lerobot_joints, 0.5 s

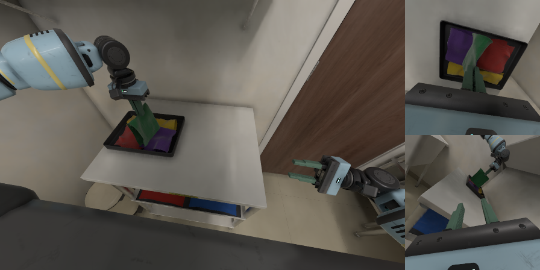R joints 30 59 -19 99 146 -67 26, 419 -258 109, 9 99 -6, 51 1 86, 39. L joints 127 50 -103 90 99 -87 39, 546 311 174, 0 -1 -100, 0 100 -1, 3. Torso joints 431. Base. Head 8 50. Camera 177 11 517, 64 9 -76, 15 -99 0
{"right_j1.pos": 29.6, "right_j2.pos": 59.0, "right_j3.pos": -18.9, "right_j4.pos": 99.0, "right_j5.pos": 146.0, "right_j6.pos": -66.9, "right_j7.pos": 25.5, "right_grip.pos": 36, "left_j1.pos": 127.2, "left_j2.pos": 49.5, "left_j3.pos": -103.1, "left_j4.pos": 90.3, "left_j5.pos": 99.1, "left_j6.pos": -86.5, "left_j7.pos": 39.4, "left_grip.pos": 2, "t1.pos": 431.2, "forward.pos": 0.0, "left.pos": 0.0, "turn_left.pos": 0.0, "pan.pos": 8.4, "tilt.pos": 49.6}

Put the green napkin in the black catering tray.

{"right_j1.pos": 29.5, "right_j2.pos": 58.8, "right_j3.pos": -19.0, "right_j4.pos": 98.8, "right_j5.pos": 145.9, "right_j6.pos": -67.0, "right_j7.pos": 25.4, "right_grip.pos": 36, "left_j1.pos": 124.1, "left_j2.pos": 54.1, "left_j3.pos": -103.5, "left_j4.pos": 87.5, "left_j5.pos": 100.9, "left_j6.pos": -82.0, "left_j7.pos": 31.7, "left_grip.pos": 0, "t1.pos": 432.7, "forward.pos": 0.0, "left.pos": -0.1, "turn_left.pos": 0.0, "pan.pos": 8.4, "tilt.pos": 49.6}
